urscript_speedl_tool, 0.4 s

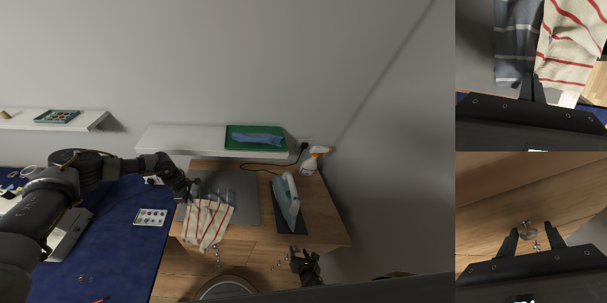R 350 887 183, 16 64 75, 98 -3 -18, 54. L -186 726 371, 22 98 -1, -6 0 -100, 2. Base. Head -5 45. Camera 1635, 0 71 71, 100 0 0

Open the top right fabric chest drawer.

speedl(in_tool([-0.001, -0.005, -0.001, 0.00, 0.00, 0.00]), a=5) # right
rq_move(205) # right
speedl(in_tool([0.000, 0.000, 0.000, 0.00, 0.00, 0.00]), a=5) # left
rq_move(248) # left
set_base([0.000, 0.000, 0.000])
set_head([0.00, 0.00])
